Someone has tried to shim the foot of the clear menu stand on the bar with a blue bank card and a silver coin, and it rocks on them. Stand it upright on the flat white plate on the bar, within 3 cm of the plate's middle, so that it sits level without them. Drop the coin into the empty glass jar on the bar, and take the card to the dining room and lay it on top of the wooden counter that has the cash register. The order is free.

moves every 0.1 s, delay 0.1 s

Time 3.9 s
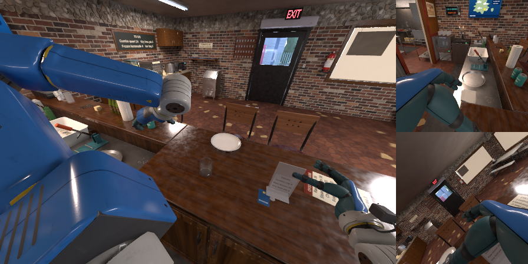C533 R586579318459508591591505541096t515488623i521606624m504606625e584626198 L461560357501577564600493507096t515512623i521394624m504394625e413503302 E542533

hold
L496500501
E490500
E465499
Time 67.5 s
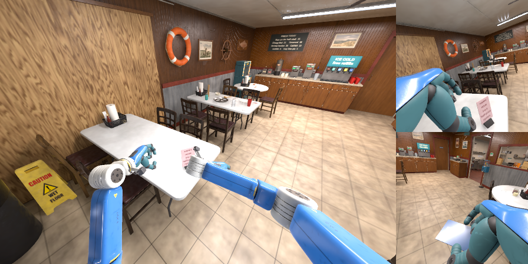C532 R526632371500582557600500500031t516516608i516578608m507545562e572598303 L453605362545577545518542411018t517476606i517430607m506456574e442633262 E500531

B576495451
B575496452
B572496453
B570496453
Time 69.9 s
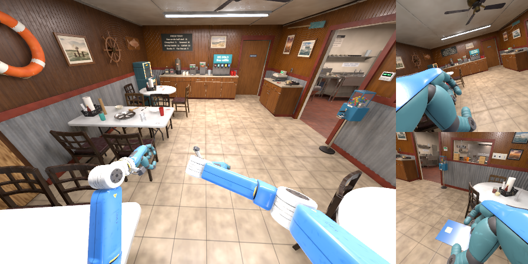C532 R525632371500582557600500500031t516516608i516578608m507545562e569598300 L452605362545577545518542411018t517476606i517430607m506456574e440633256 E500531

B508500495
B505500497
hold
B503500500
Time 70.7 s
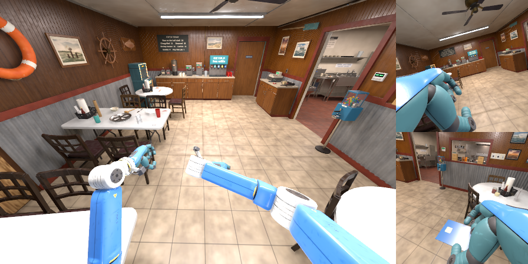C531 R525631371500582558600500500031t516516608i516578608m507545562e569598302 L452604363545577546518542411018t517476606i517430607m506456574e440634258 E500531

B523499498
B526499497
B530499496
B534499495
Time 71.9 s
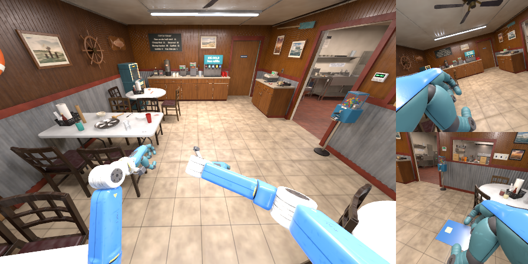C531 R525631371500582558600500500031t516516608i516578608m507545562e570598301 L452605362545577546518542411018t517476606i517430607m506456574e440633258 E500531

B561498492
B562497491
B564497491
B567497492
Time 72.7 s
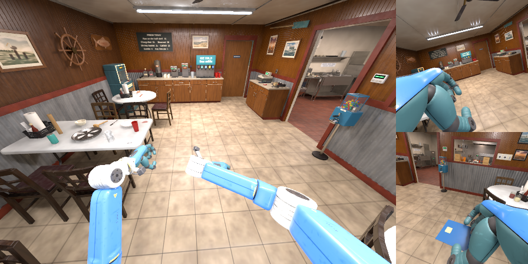C532 R525631371500582557600500500031t516516608i516578608m507545562e570598301 L452605362545577546518542411018t517476606i517430607m506456574e440633257 E500531

B575497490
B576496490
B577496490
B577496490
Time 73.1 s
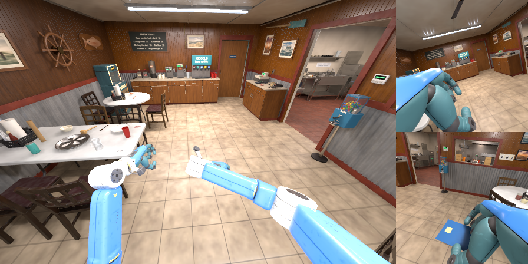C531 R525631371500582557600500500031t516516608i516578608m507545562e570598301 L452605362545577546518542411018t517476606i517430607m506456574e440633257 E500531

B578497490
B579497490
B578496490
B578496490
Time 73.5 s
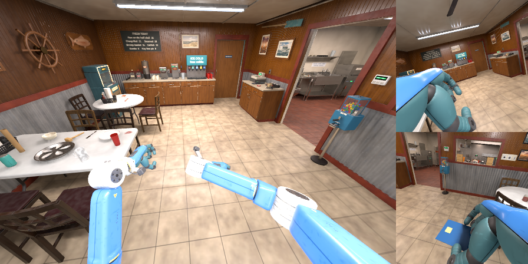C532 R525631371500582557600500500031t516516608i516578608m507545562e569598301 L452605362545577546518542411018t517476606i517430607m506456574e440633257 E500531

B578496490
B577497490
B576497490
B575497490
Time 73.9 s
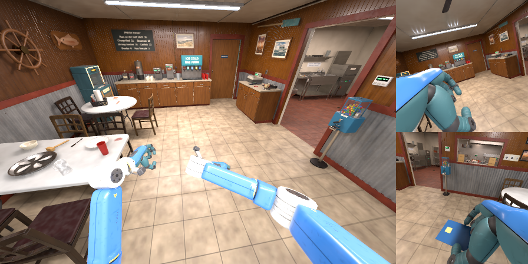C532 R525632371500582557600500500031t516516608i516578608m507545562e570598300 L452605362545577545518542411018t517476606i517430607m506456574e440633257 E500531

B573496490
B572496491
B571497491
B570497491
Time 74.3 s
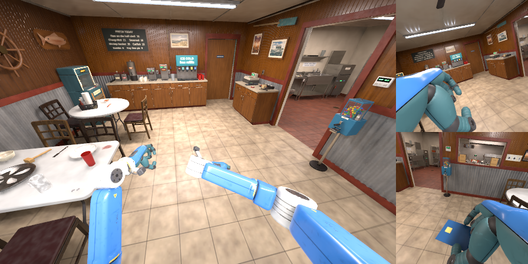C532 R525632371500582557600500500031t516516608i516578608m507545562e570598300 L452605362545577545518542411018t517476606i517430607m506456574e440633257 E500531

Rt501504499 B567497491
B564497492
B563497492
B560497492
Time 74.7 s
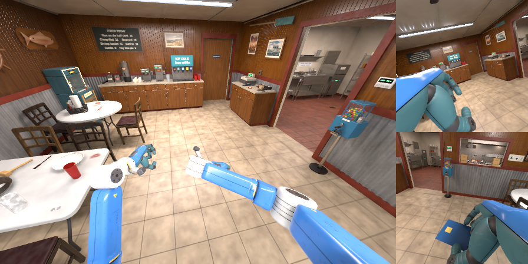C532 R525632371500582557600500500031t516516607i516578608m507545562e569598300 L452605362545577545518542411018t517476606i517430607m506456574e440633257 E500531

B558498492
B555498493
B553498493
B549498494
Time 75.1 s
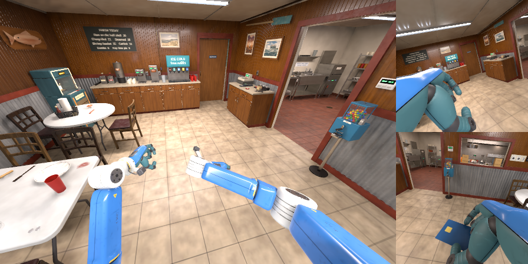C532 R525631371500582557600500500031t517516607i516578608m507545562e569598300 L452605362545577546518542411018t517476606i517430607m506456574e440633257 E500531

B546498494
B544498494
B540498495
B536499495
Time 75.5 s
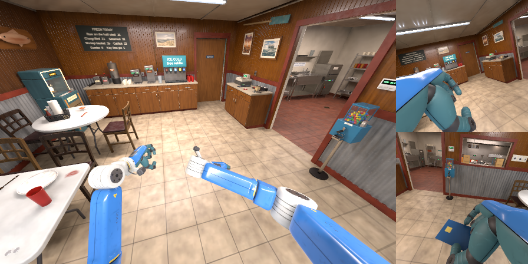C532 R525632371500582557600500499031t517516607i516578608m507545562e570598300 L452605362545577545518542411018t517476606i517430607m506456574e440633257 E500531

B533499496
B529499496
B526498497
B522499497
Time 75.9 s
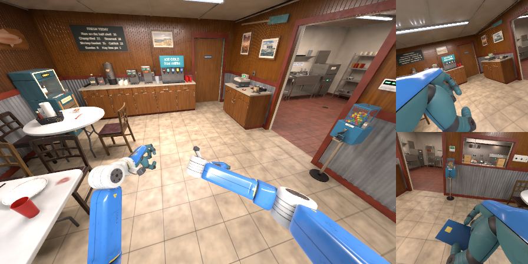C532 R525632371500582557600500500031t517516607i516578608m507545562e569598300 L452605362545577545518542411018t517476606i517430607m506456574e440633256 E500531

B519499497
B515500498
B511500499
B507500499
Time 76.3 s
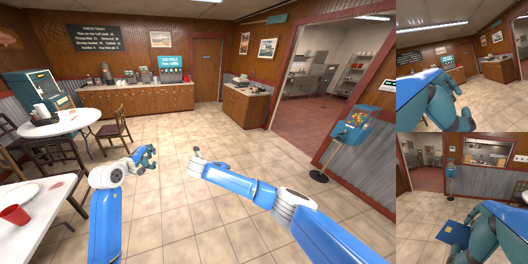C532 R525632371500582557600500500031t517516607i516578608m507545562e569598300 L452605362545577545518542411018t517476606i517430607m506456574e440633256 E500531

hold
B502500500
B504500500
B507500500
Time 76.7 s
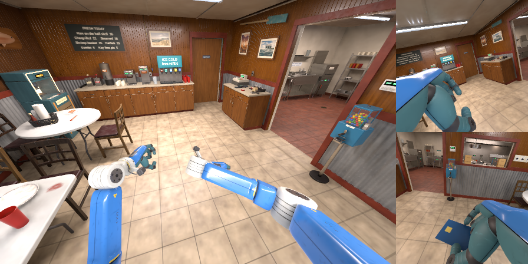C532 R525631371500582557600500499031t517516607i516578608m507545562e569598300 L452605362545577546518542411018t517476606i517430607m506456574e440633257 E500531

B511500499
B515500499
B519500499
Rt499504499i501495499 B522500499
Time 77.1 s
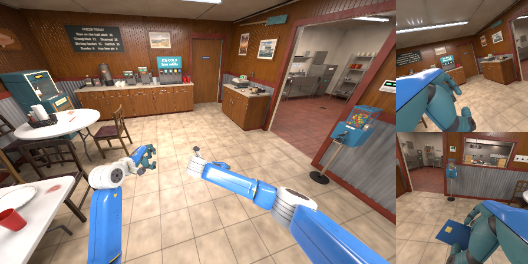C531 R525631371500582558600500500031t517516607i516578608m507545562e569598302 L452604363545577546518542411018t517476606i517430607m506456574e440633258 E500531

B526500498
B529501498
B532501498
B534501498
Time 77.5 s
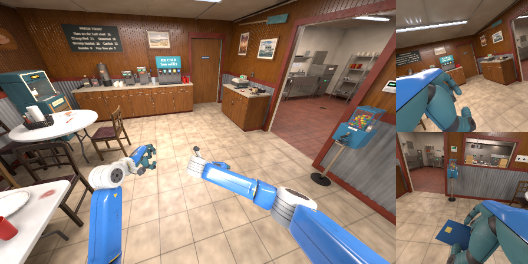C531 R525631371500582558600500500031t516516607i516579608m507545562e569598301 L452604362545577546518542411018t517476606i517430607m506456574e440633258 E500531

B538500497
B541500497
B545501497
B548501497
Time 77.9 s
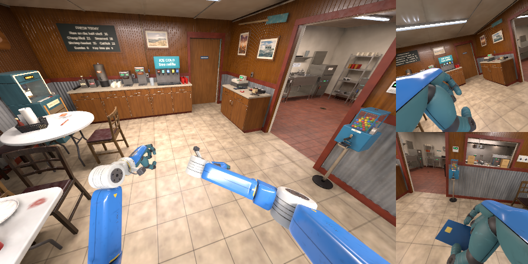C531 R525631371500582558600500500031t516516607i516579608m507545562e570598303 L452605362545577546518542411018t517476606i517430607m506456574e440633260 E500531

B550501497
B552501497
B556501497
B558501496
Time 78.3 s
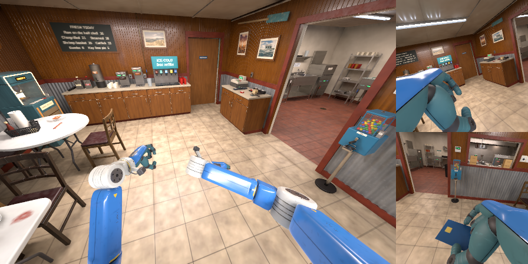C531 R525631371500582557600500500031t516516607i516579608m507545562e569598301 L452605362545577546518542411018t517476606i517430607m506456574e440633257 E500531

B560500496
B563501496
B565501496
B566501496
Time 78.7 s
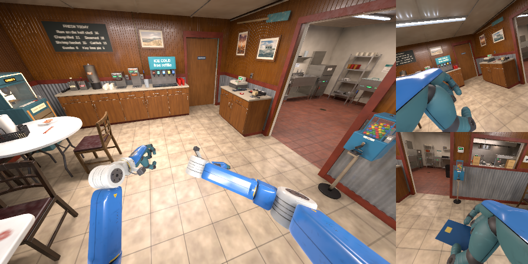C531 R525631371500582558600500500031t516516607i516579608m507545562e569598301 L452604362545577546518542411018t517476606i517430607m506456574e440633258 E500531

B567501496
B570501495
B571501495
B573501496
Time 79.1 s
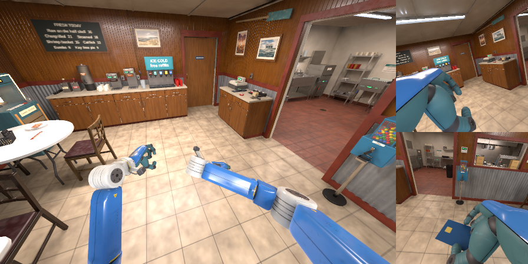C532 R525632371500582557600500500031t516516607i516579608m507545562e569598304 L452605362545577546518542411018t517476606i517430607m506456574e440633261 E500531

B574501496
B575500495
B576501495
B578501495
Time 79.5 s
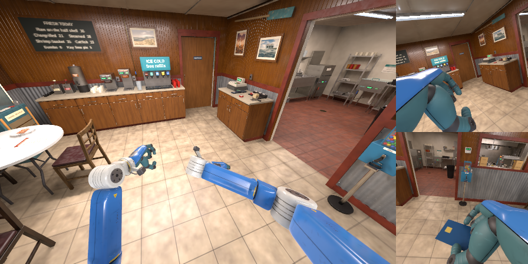C532 R525631371500582557600500500031t516516607i516579608m507545562e570598304 L452605362545577546518542411018t517476606i517430607m506456574e440633261 E500531

B577501495
B577501495
B578501495
B578501495
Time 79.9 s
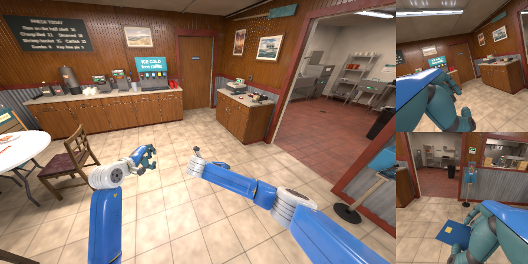C532 R525632371500582557600500500031t516516607i516579608m507545562e569598305 L452605362545577546518542411018t517476606i517430607m506456574e440633261 E500531

B579501495
B577501495
B577501495
B577501495
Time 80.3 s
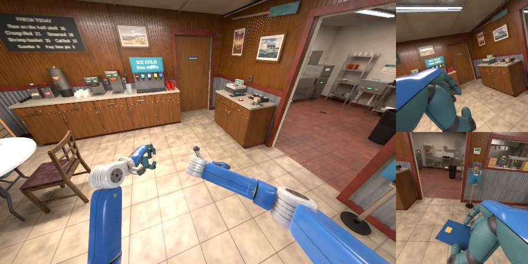C532 R525632371500582557600500500031t516516607i516579608m507545562e570598304 L452605362545577546518542411018t517476606i517430607m506456574e440633261 E500531

B576501495
B574501495
B575501495
B573501496
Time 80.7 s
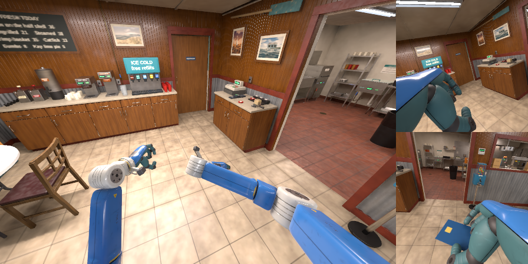C532 R525631371500582557600500500031t516516607i516579608m507545562e569598301 L452605362545577546518542411018t517476606i517430607m506456574e440633257 E500531

B572501496
B570501496
B568501495
B567501495
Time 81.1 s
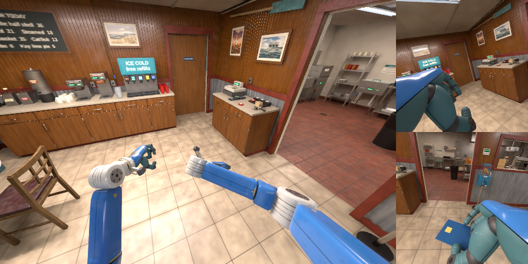C532 R525632371500582557600500500031t516516607i516579608m507545562e570598304 L452605362545577545518542411018t517476606i517430607m506456574e440633260 E500531

B564501496
B563501496
B560501496
B559500497
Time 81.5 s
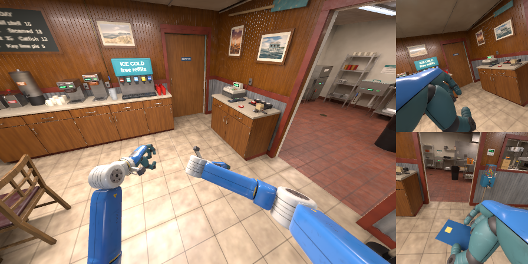C532 R525632371500582557600500500031t516516607i516579608m507545562e569598300 L452605362545577545518542411018t517476606i517430607m506456574e440633257 E500531

B556500497
B553501497
B550501496
B548501497
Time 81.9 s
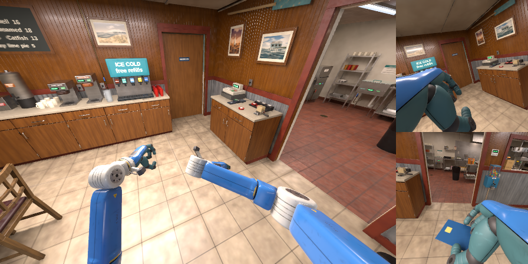C532 R525632371500582557600500499031t516516607i516579608m507545562e570598303 L452605362545577545518542411018t517476606i517430607m506456574e440633259 E500531

B545501497
B542501497
B538500497
B536500498
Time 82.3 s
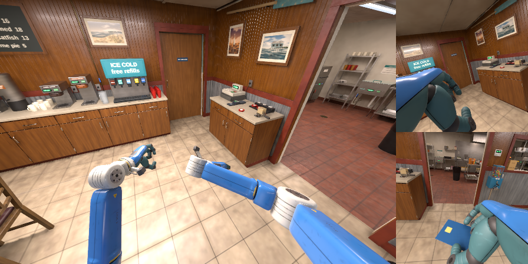C532 R525632371500582557600500500031t516516607i516579608m507545562e569598300 L452605362545577545518542411018t517476606i517430607m506456574e440633256 E500531

B532500498
B529501498
B525501499
B523500499
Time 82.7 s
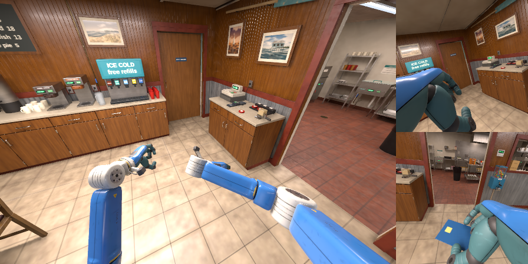C532 R525632371500582557600500499031t516516607i516579608m507545562e569598300 L452605362545577545518542411018t517476606i517430607m506456574e440633256 E500531

B519500499
B515500499
B512500499
B508500499
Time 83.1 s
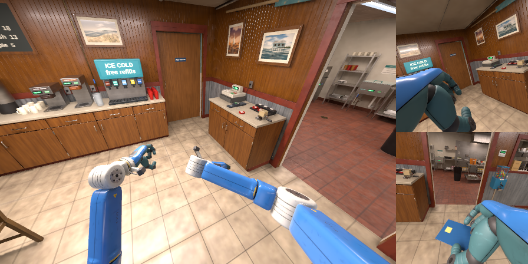C532 R525632371500582557600500500031t516516607i516579608m507545562e569598300 L452605362545577545518542411018t517476606i517430607m506456574e440633256 E500531

B505500500
hold
hold
hold
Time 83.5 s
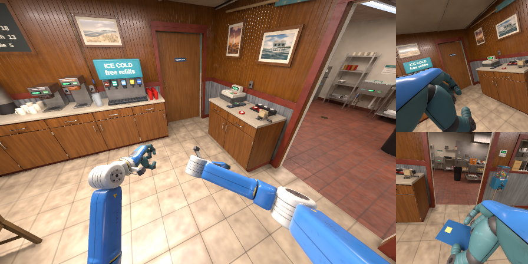C532 R525632371500582557600500499031t516516607i516579608m507545562e569598300 L452605362545577545518542411018t517476606i517430607m506456574e440633256 E500531

hold
hold
hold
B502501499
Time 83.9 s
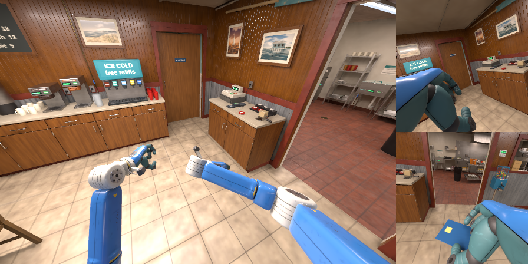C532 R525631371500582557600500499031t516516607i516579608m507545562e569598301 L452605362545577546518542411018t517476606i517430607m506456574e440633257 E500531

B506503498
B511505496
B516507494
B522509492
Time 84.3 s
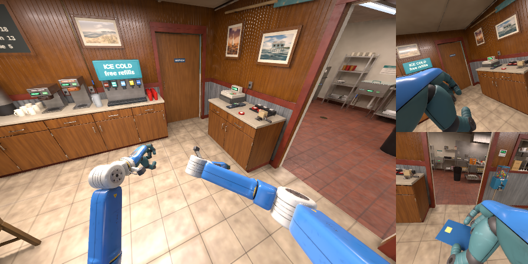C531 R525631371500582558600500500031t516516607i516579608m507545562e569598302 L452604362545577546518542411018t517476606i517430607m506456574e439633259 E500531

B527511490
B531513488
B536515487
B540516485
